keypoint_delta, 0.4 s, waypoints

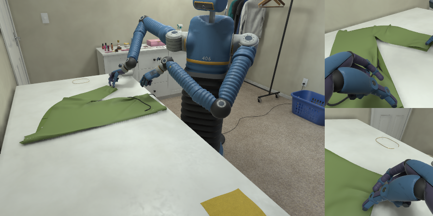R -396 651 1689, -32 85 -42, -79 0 61, 13, tips 17 20 145, 16 61 140, 6 35 79, -9 32 69. L -110 581 1519, -27 86 42, 84 0 54, 26, tips 16 -12 144, 15 -71 142, 6 -34 81, -9 -31 70. Camera 682, 0 45 89, 100 -1 0

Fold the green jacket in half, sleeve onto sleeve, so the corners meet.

R492476505508501494492501506t498494499i499508502m500501501r500500502 L500500500504500502497500497t499501499i500500500m500500500r500500500
